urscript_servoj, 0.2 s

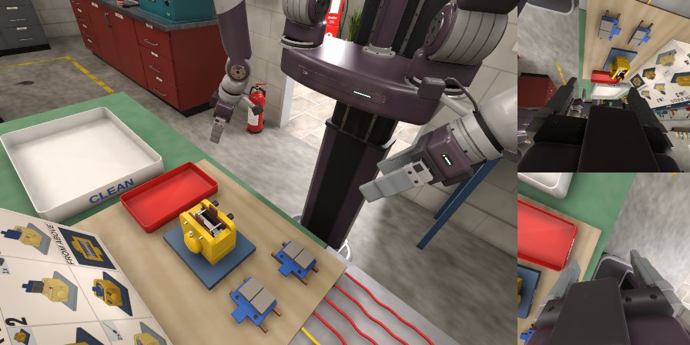R joints 3 35 37 120 47 -25 7, 303 -272 160, 6 -31 -95, -83 -54 13, 94. L joints 31 26 11 126 57 43 11, 363 222 320, 18 -56 -81, 98 11 15, 94. Torso joints 876. Base. Camera 751 284 602, -57 -49 -66, -69 72 7
servoj([0.0583, 0.6168, 0.6440, 2.1019, 0.8213, -0.4345, 0.1285]) # right
rq_move(0) # right
servoj([0.5445, 0.4463, 0.1891, 2.2033, 1.0002, 0.7485, 0.1834]) # left
rq_move(0) # left
set_torso([0.876])
set_base([0.000, 0.000, 0.0000])

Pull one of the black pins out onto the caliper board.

servoj([-0.1791, 0.7637, 0.6212, 2.0489, 0.6550, -0.7850, 0.1876]) # right
servoj([0.5463, 0.4437, 0.1870, 2.2049, 0.9958, 0.7523, 0.1866]) # left
set_base([0.000, 0.000, -0.0003])
